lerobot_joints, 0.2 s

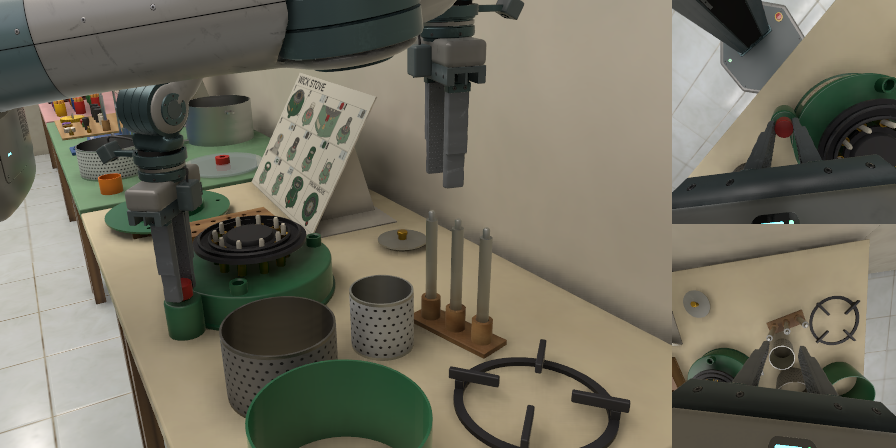R joints 98 33 -90 91 -84 94 -117, 654 -181 1041, 0 0 -100, -9 -100 0, 54. L joints 112 -9 -124 132 82 -48 -70, 305 -47 875, -1 0 -100, 47 88 0, 32. Torso joints 707. Base. Camera 321 -879 1274, 24 90 -37, 96 -28 -5
{"right_j1.pos": 97.7, "right_j2.pos": 33.1, "right_j3.pos": -89.8, "right_j4.pos": 90.5, "right_j5.pos": -83.6, "right_j6.pos": 94.2, "right_j7.pos": -117.0, "right_grip.pos": 42, "left_j1.pos": 112.2, "left_j2.pos": -9.4, "left_j3.pos": -123.9, "left_j4.pos": 132.3, "left_j5.pos": 81.8, "left_j6.pos": -47.8, "left_j7.pos": -70.3, "left_grip.pos": 25, "t1.pos": 707.1, "forward.pos": 0.0, "left.pos": 0.0, "turn_left.pos": 0.0}

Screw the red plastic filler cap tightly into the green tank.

{"right_j1.pos": 97.6, "right_j2.pos": 33.1, "right_j3.pos": -89.8, "right_j4.pos": 90.5, "right_j5.pos": -83.6, "right_j6.pos": 94.2, "right_j7.pos": -117.0, "right_grip.pos": 42, "left_j1.pos": 112.3, "left_j2.pos": -9.6, "left_j3.pos": -124.4, "left_j4.pos": 132.2, "left_j5.pos": 81.2, "left_j6.pos": -47.1, "left_j7.pos": -105.5, "left_grip.pos": 17, "t1.pos": 707.7, "forward.pos": 0.0, "left.pos": -0.1, "turn_left.pos": 0.0}
